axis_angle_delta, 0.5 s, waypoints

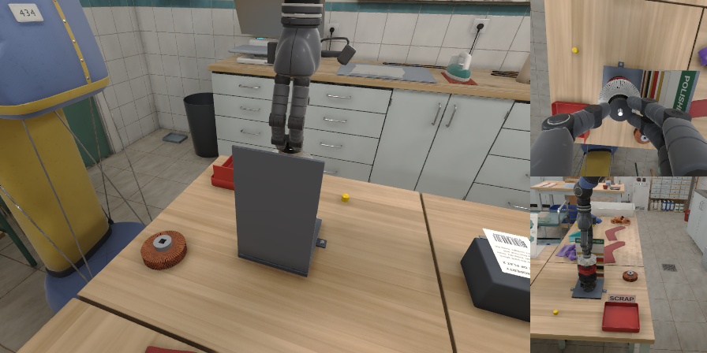R 900 -262 252, 0 -1 -100, -7 -100 1, 25, tips 0 -24 176, 15 22 177, -15 25 178. Camera 951 -727 460, -18 82 -54, 98 22 1

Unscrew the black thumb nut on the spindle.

position: -0.2 -0.1 0.1; rotation: 0.01 0.01 1.00 30.7; gripper: 2.8; thumb: 0.0 -0.2 0.0; index: 0.0 0.2 0.0; middle: 0.0 0.2 0.0
